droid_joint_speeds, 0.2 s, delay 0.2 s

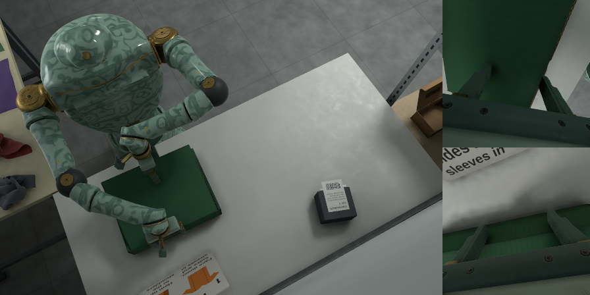R joints 96 4 -92 49 112 -96 78, 652 -56 871, 12 -1 -99, -5 -100 0, 99. L joints 118 13 -101 114 117 -94 36, 429 0 956, 24 -1 -97, -97 5 -24, 79. Torso joints 254. Base. Camera 938 78 2210, -35 13 -93, 46 89 -5

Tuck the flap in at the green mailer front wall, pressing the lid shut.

[0.00, 0.00, 0.00, 0.00, 0.00, 0.00, 0.00, 0.10, 0.00, 0.00, 0.00, 0.00, 0.00, 0.00, 0.00, 0.28, 0.000, 0.000, 0.000, 0.00]
